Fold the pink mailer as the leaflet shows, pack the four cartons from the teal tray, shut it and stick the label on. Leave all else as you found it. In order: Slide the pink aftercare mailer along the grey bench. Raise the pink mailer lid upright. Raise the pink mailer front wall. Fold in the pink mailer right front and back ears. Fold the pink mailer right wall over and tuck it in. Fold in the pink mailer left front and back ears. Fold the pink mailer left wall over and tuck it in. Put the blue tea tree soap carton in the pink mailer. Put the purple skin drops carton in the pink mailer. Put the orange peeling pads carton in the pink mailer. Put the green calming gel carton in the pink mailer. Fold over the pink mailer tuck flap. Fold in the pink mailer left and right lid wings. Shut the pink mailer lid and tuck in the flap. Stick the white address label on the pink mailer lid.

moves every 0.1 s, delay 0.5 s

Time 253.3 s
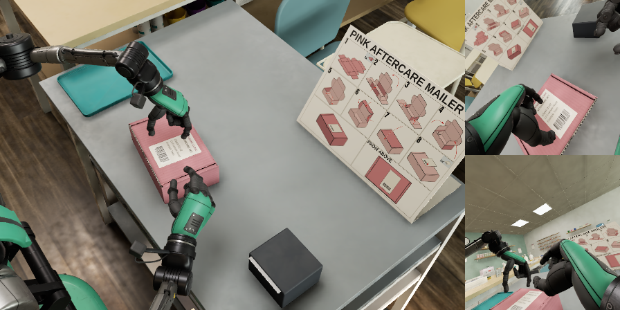C551 R471722414471518594569436533015t515525624i515568625m506543574r490540566l479539559e448692291 L458736457479597488404477482042t515492624i515414626m506456574r490460566l479461560e367702490

hold
hold
Li500499500m500500501
Lt500504501i501494501m500499510r500500503l500500501
Lt500512501i504488501m498487534r500498526l501504512
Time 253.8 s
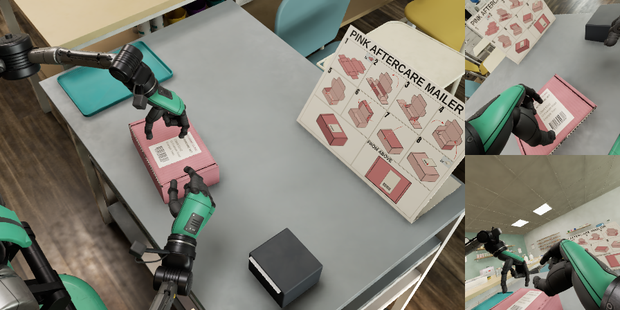C551 R471722414471518594569436533015t515525624i515568625m506543574r490540566l479539559e448692291 L457735456480597486405477477042t515492624i515414626m506456574r490460566l479461560e367702490

Lt501512500i505484499m498457547r498472551l499490538
Lt500514497i505491498m498443536r496447549l493458546
Li503493498m500453514r497439525l492437527
Lr500461504l494450504
Lm500492500l500478495
Lr501494499l501493497
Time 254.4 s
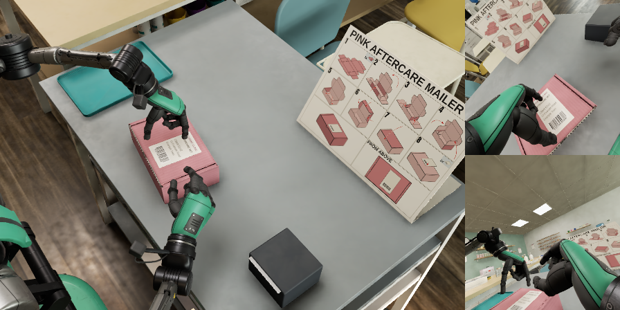C551 R471722414471518594569436533015t515525624i515568625m506543574r490540566l479539559e448692291 L458735456480597486405477477059t515501626i517403627m505451600r490461585l480465569e367702490

Lm500499500l500494497
hold
hold
hold
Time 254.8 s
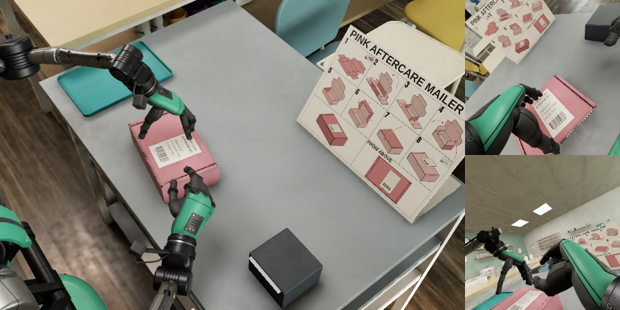C551 R471722414471518594569436533015t515525624i515568625m506543574r490540566l479539559e448692291 L458735456480597486405477477096t515512623i521394624m504395626r487396622l472401605e367702490

hold
hold
hold
hold
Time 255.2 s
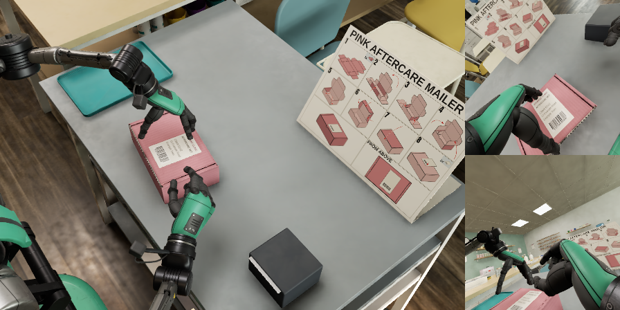C551 R471722414471518594569436533015t515525624i515568625m506543574r490540566l479539559e448692291 L458735456480597486405477477096t515512623i521394624m504394626r487393622l472395602e367702490

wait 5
L498511498
L497522497
L497523498
L499515500
L500508500
L499503500
L499497500e500495502
L496491499m500499500
